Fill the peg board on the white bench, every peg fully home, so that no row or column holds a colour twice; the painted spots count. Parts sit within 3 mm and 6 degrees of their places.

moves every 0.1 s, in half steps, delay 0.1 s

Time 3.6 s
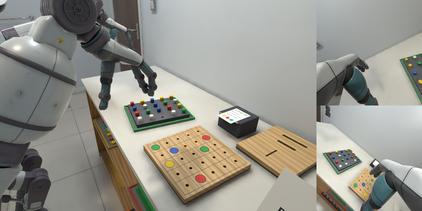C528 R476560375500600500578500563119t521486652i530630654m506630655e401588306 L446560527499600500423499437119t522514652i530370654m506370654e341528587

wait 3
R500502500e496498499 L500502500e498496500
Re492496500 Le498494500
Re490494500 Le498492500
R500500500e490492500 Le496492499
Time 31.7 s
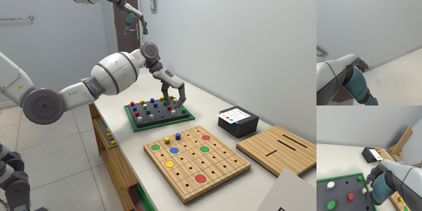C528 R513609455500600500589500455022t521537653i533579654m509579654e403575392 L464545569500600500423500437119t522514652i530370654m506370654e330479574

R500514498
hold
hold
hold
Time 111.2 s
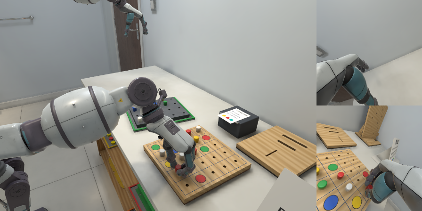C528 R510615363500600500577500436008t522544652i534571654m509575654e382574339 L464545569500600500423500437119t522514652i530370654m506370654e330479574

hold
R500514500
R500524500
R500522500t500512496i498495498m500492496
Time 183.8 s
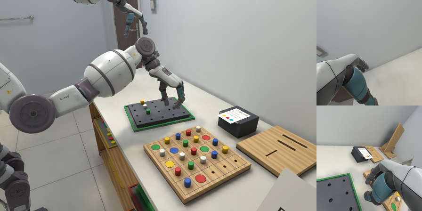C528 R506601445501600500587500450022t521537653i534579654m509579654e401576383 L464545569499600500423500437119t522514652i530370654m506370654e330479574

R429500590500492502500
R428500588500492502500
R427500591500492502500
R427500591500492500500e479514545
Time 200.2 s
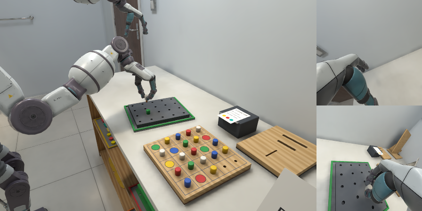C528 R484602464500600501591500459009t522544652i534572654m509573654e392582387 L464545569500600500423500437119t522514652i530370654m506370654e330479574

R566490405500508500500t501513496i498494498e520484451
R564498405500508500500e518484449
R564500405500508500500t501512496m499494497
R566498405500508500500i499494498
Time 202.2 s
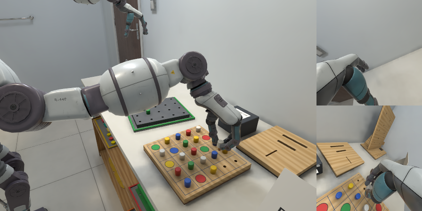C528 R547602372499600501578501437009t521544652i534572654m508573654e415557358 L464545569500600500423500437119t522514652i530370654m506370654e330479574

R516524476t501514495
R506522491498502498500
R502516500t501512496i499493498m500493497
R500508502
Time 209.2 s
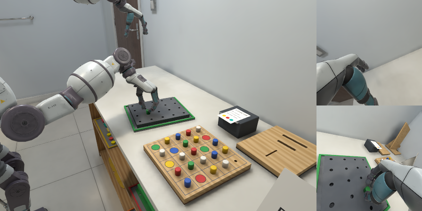C528 R483616459500600500590500456022t521537654i534579655m509579655e386585384 L464545568500600500423500437119t522514652i530370654m506370654e330479574

R500516500
R500508500
R500504500
R500502500
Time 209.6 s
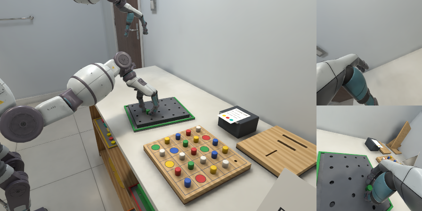C528 R483618459500600500590500456022t521537654i534579655m509579655e386586384 L464545569500600500423500437119t522514652i530370654m506370654e330479574

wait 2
Rt500503500i500498500m500498500
Rt500507500i500495500m500495500
Rm500495500
Rt500502500i500498500m500499500
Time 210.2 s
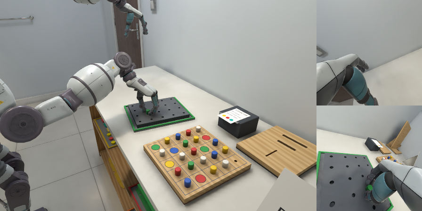C528 R483618459500600500590500456014t521541654i534576655m509576655e386586384 L464545569500600500423500437119t522514652i530370654m506370654e330479574

Rt501508497i499497499m500496498
Rt501515495i499494498m500493497
R500498500t501515495i499493498m500493497
R500488500m499493497
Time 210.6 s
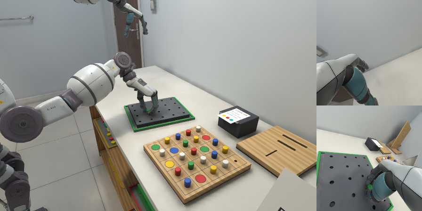C528 R483618459500600500590500456010t522544653i534574654m509575654e386586384 L464545569500600500423500437119t522514652i530370654m506370654e330479574

R500476500
R500460500t500508498i499496499m500495498e514492499
R502450498e520488498
R513440485500502500500
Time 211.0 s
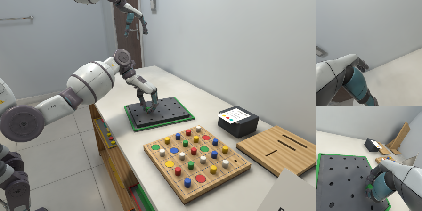C528 R483613459500600501590500456010t522544653i534574654m509574654e388584384 L464545569500600500423500437119t522514652i530370654m506370654e330479574

R526440470t500508498
R548452447500504500500t500507498i499497499
R567470429500506500500
R577486417500508502500m500496499e534476464
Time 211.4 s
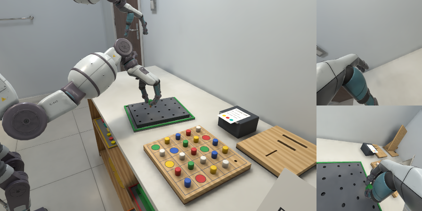C528 R490602452500600501589500454010t522544653i533574654m509574654e393581380 L464545569500600500423500437119t522514652i530370654m506370654e330479574

R578494414500508500500t500506498
R578498412500506500500t500507498i500497499
R578500414500506500500m500495498
R578500414500506498500t500509498
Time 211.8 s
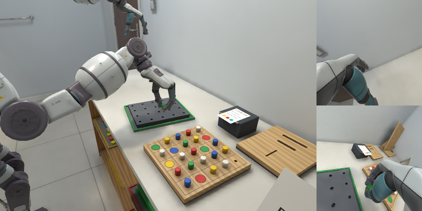C528 R505601434499600501586501450010t522544653i534574654m509575655e399576374 L464545568500600500423500437119t522514652i530370654m506370654e330479574

R578500414500506498500i499496499e530472469
R578500414500508498500e531470471
R578498414500508498500t500508498i499497499e534468475
R576500415500506498500t500507498m499496498
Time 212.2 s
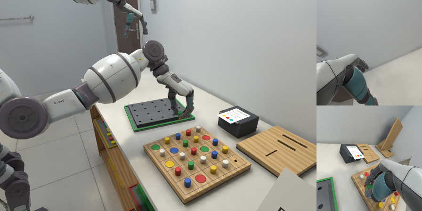C528 R521601417499600501584501445010t522544653i534574655m509575655e406570369 L464545569500600500423500437119t522514652i530370654m506370654e330479574

R578502414500506498500t500506498i499498499
R578500414500506498500t500505498m500497498
R579500416500506498500
R578500414500508498500t500508498i500497499m500495498
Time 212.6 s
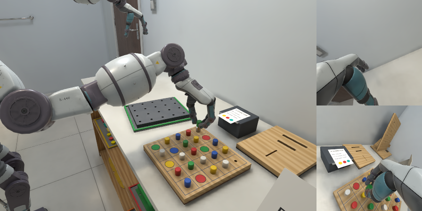C528 R537601400499600500581501442011t522543653i533574654m509575654e413563367 L464545569500600500423500437119t522514652i530370654m506370654e330479574

R577500417500508498500t500512497i499495499m500493498
R572502422500506498500t501514496i499494498m499492497
R565506429500506498500t501513496
R553514442t500511496i499495498m500494497
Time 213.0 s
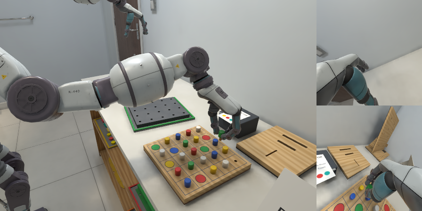C528 R552601383498600501579502438009t522544653i534574654m509574654e422554368 L464545569500600500423500437119t522514652i530370654m506370654e330479574

R542518455499504496500t500510497
R527522472t500509497i499496499m500495498
R514522487t500510497m500494498
R504520497i499495499
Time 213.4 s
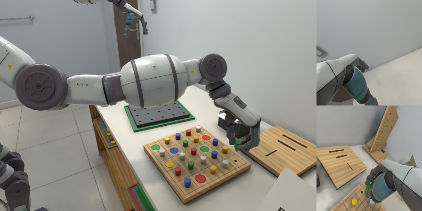C528 R560605375499600501577501436010t522544653i534574654m509574654e426550369 L464545569500600500423500437119t522514652i530370654m506370654e330479574

R500514502i499495498
R500506502
hold
hold
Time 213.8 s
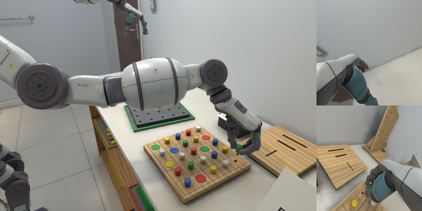C528 R560607375500600501577500436010t522544653i533574654m509574654e426550370 L464545569500600500423500437119t522514652i530370654m506370654e330479574

R500518502
R498534502
R498540502
R500528500
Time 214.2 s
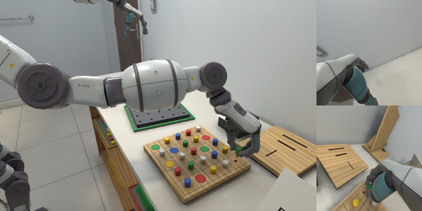C528 R560612375500600501577500436010t522544653i533574654m509574654e426551371 L464545569500600500423500437119t522514652i530370654m506370654e330479574

R502518500
R500512500
R500508500
hold
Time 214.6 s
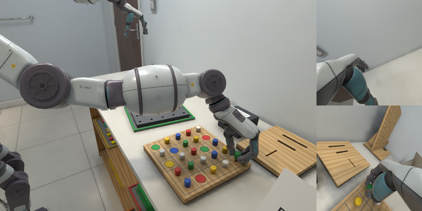C528 R560615375500600500577500436010t521544653i533574654m509574654e426551372 L464545569500600500423500437119t522514652i530370654m506370654e330479574

hold
hold
hold
R500512500
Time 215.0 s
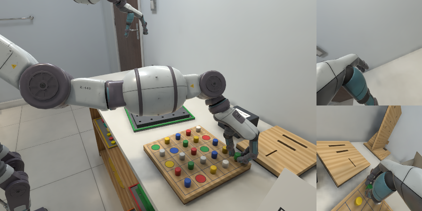C528 R560616375500600500577500436010t521544653i533574654m509574654e426551372 L464545569500600500423500437119t522514652i530370654m506370654e330479574

R500524500
R500524500
hold
hold
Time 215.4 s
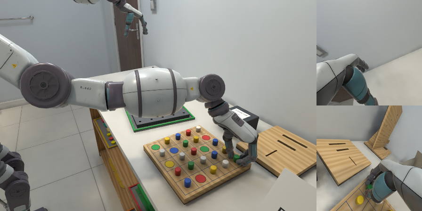C528 R560618375500600501577500436010t521543653i533573654m509574654e426551373 L464545569500600500423500437119t522514652i530370654m506370654e330479574

Rt500512496m499494497
hold
Rt500506499i500498500m500497499
Rt501500500i500501500m501500500
Rt500499500m501501500
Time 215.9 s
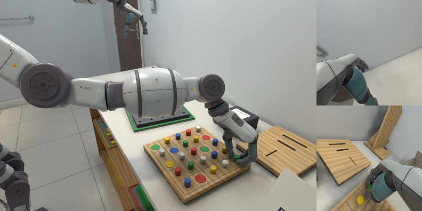C528 R560618375500600501577500436010t521543653i534573654m509574654e426551373 L464545569500600500423500437119t522514652i530370654m506370654e330479574

Ri500501500m500501500
Rt500499500i500501500m500501500
Rt500499500i500502500m500501500
Rt500496500i500504500m500504500
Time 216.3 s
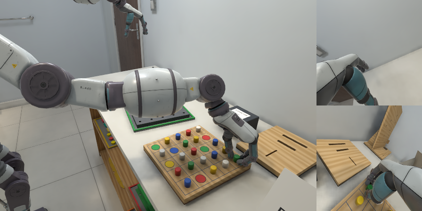C528 R560618375500600501577500436013t521542653i534575654m509576654e426551373 L464545569500600500423500437119t522514652i530370654m506370654e330479574

Rt500495500i500503500m500504500
Ri500501500
Rt500495501i500499500m500501500
R498498502
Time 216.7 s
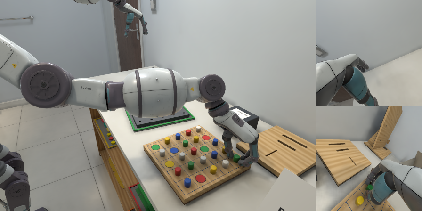C528 R560618375500600501577500436019t521540652i534578654m509579654e426551373 L464545569500600500423500437119t522514652i530370654m506370654e330479574

R498486502i500499500e500496490
R500468500m500499500
R500450498t501500500i500501500
R493440497t500501500m500500501
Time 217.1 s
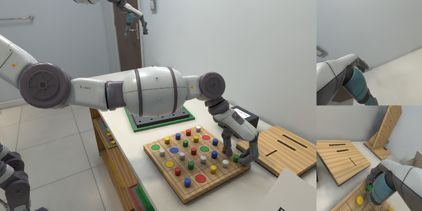C528 R561614375500600501577500436022t521536653i534577654m509579654e426550370 L464545569500600500423500437119t522514652i530370654m506370654e330479574

R485430499i500502501
R475422499
R463418499
R453424498
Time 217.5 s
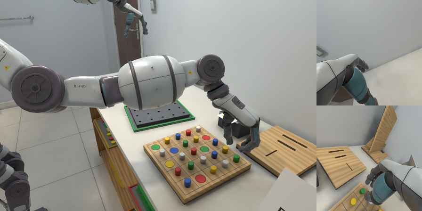C528 R557600375501600500577500436022t521537653i534579655m509579655e422552364 L464545569500600500423500437119t522514652i530370654m506370654e330479574

R449430498
R451444500
R457452499
R467464499
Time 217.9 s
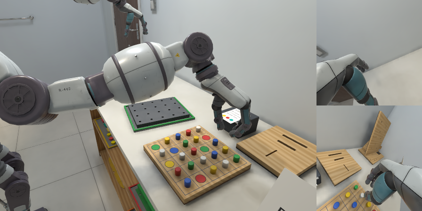C528 R547586375501600500577499436022t521537653i534579655m509579655e417555356 L464545568500600500423500437119t522514652i530370654m506370654e330479574

R477474499
R485484499
hold
hold
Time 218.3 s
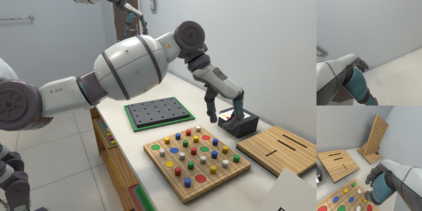C528 R543581375501600501577500436022t521537653i534579655m509579655e416555354 L464545569500600500423500437119t522514652i530370654m506370654e330479574

hold
hold
hold
hold
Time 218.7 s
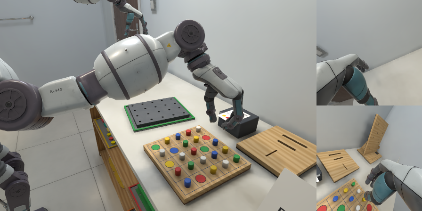C528 R543581375500600501577500436022t521537653i534579655m509579655e416555354 L464545569500600500423500437119t522514652i530370654m506370654e330479574

hold
hold
hold
hold
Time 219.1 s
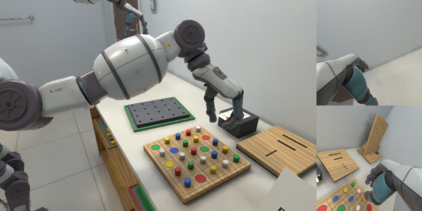C528 R543581375500600501577500436022t521537653i534579655m509579655e416555354 L464545569500600500423500437119t522514652i530370654m506370654e330479574

hold
hold
hold
hold
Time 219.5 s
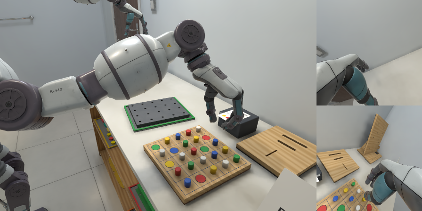C528 R543581375500600501577500436022t521537653i534579655m509579655e416555354 L464545569500600500423500437119t522514652i530370654m506370654e330479574

done
